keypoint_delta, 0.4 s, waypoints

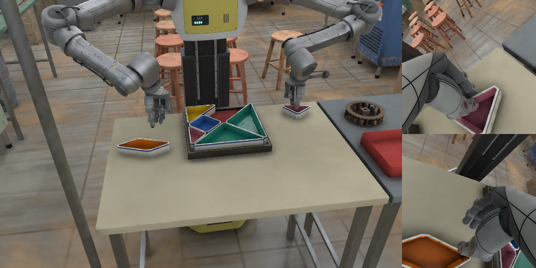R -184 649 1040, -8 97 -23, 31 25 92, 32, tips 15 27 134, 25 75 135, 7 75 135, -10 44 71. L 349 715 1225, 0 99 -12, 0 -12 -99, 0, tips 17 -40 134, 26 -55 135, 7 -57 134, -11 -44 66. Base. Camera 746, -2 56 83, 100 4 0

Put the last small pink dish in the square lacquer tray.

R462528484506501499500501501t500500500i500500500m500500500r500500499 L495460499t500487495i498507497m499505497r500499495 B500500500
